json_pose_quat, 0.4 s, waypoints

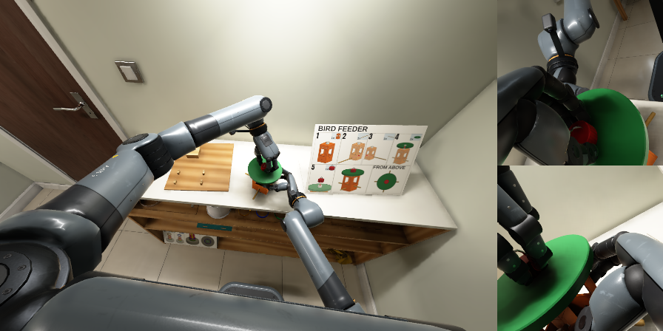R 548 -33 80, 37 84 -39, 92 -40 1, 66, tips 17 5 124, 27 87 125, 6 88 125, -16 82 121. L 557 0 148, 0 -2 -100, 70 72 -1, 23, tips 17 -27 123, 25 -65 124, 6 -68 125, -14 -43 56. Head 7 52. Camera 125 9 691, 62 8 -78, 12 -99 0
{"right": {"position": [0.548, -0.033, 0.080], "rotation": [0.300, -0.698, -0.458, -0.463], "gripper": 0.066, "thumb": [0.017, 0.005, 0.124], "index": [0.027, 0.087, 0.125], "middle": [0.006, 0.088, 0.125], "ring": [-0.016, 0.082, 0.121]}, "left": {"position": [0.557, 0.000, 0.148], "rotation": [0.005, 0.375, 0.927, -0.007], "gripper": 0.023, "thumb": [0.017, -0.027, 0.123], "index": [0.025, -0.065, 0.124], "middle": [0.006, -0.068, 0.125], "ring": [-0.014, -0.043, 0.056]}, "head": [0.122, 0.900]}

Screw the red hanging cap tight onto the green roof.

{"right": {"position": [0.548, -0.033, 0.079], "rotation": [0.301, -0.697, -0.460, -0.461], "gripper": 0.051, "thumb": [0.017, 0.024, 0.123], "index": [0.028, 0.077, 0.125], "middle": [0.006, 0.080, 0.124], "ring": [-0.016, 0.079, 0.121]}, "left": {"position": [0.557, 0.001, 0.149], "rotation": [0.004, 0.452, 0.892, -0.008], "gripper": 0.009, "thumb": [0.019, -0.054, 0.113], "index": [0.024, -0.053, 0.120], "middle": [0.006, -0.051, 0.118], "ring": [-0.013, -0.043, 0.057]}, "head": [0.112, 0.900]}
